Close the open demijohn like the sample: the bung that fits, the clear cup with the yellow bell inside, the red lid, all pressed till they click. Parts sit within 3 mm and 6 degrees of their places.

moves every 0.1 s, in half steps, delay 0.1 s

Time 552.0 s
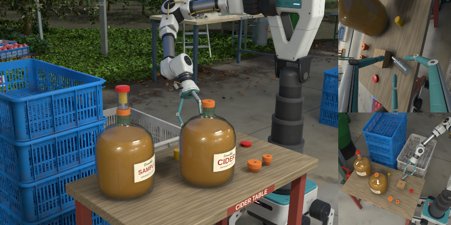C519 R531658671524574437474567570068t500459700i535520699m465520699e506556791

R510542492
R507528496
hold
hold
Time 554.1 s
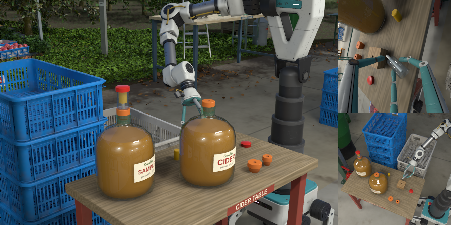C519 R532663671523574437474567569045t500459700i521509703m478509703e505558788

R510354486491470541500e502426530
R510356472489460557500
R510362455487450571500
R509372444487444579500
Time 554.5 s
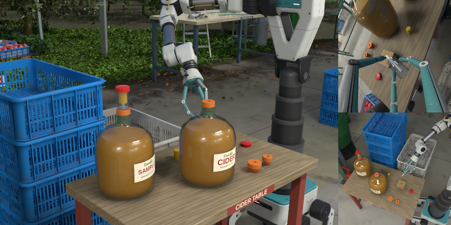C519 R533642670518575436454564562045t500459700i521509703m478509703e505545793

R510380432489440584500
R510388424492438589500
R511396416495436592500
R512402412499434593500e481418387
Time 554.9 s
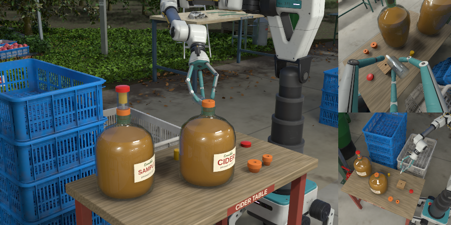C519 R533623660505576435415538537045t500459700i521509703m478509703e502537786

R511408406503434594500e487408372
R512412404508436593500e497400367
R512418397512436592500e510400358
R513424394514438591500e526396352
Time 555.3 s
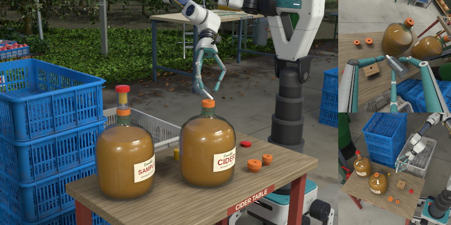C519 R533608646490575434401490503045t500459700i521509703m478509703e500523766

R512430387519440590500e542392346
R512434381519442588500
R514440375522444585500
R513446369524448579500
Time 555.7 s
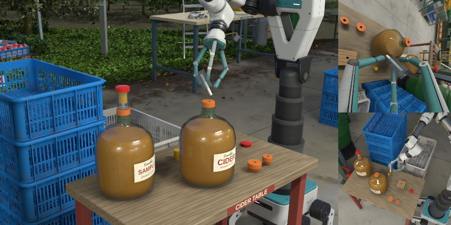C519 R533597629476572435422446469045t500459700i521509703m478509703e505507741

R512458366523456567500
R511470370520466555500
R510484389513478535500e560484402
R508494411
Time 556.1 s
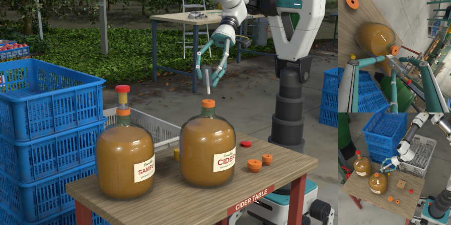C519 R534590608465569437458428445045t500459700i521509703m478509703e517496719

R505498445
hold
hold
R504498499
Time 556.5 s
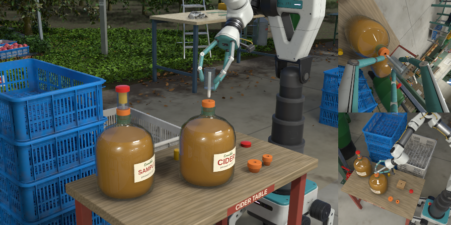C519 R535589597463568437467427441045t500459700i521509703m478509703e523496709

hold
hold
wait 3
R502504499501500502500
R502510501
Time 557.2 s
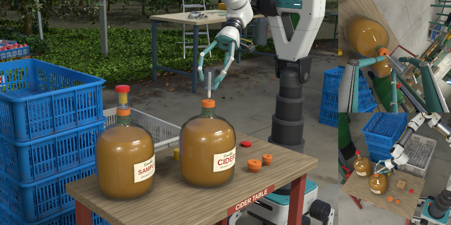C519 R535589596463568437467427441045t500459700i521509703m478509703e523496709

R502520501
R502528501502500501500
R504532501
R504534499
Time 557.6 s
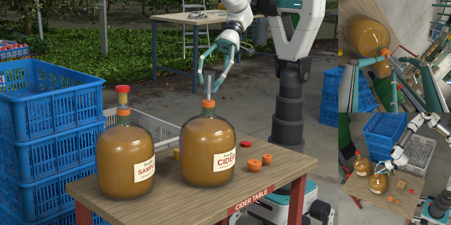C519 R534593597462568437467427440045t500459700i521509703m478509703e523497708

R504534499
R504532499
hold
hold
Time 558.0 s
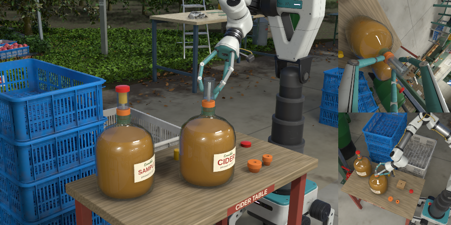C519 R535598596462568438467427440045t500459700i521509703m478509703e522500706

hold
R504500501
hold
hold
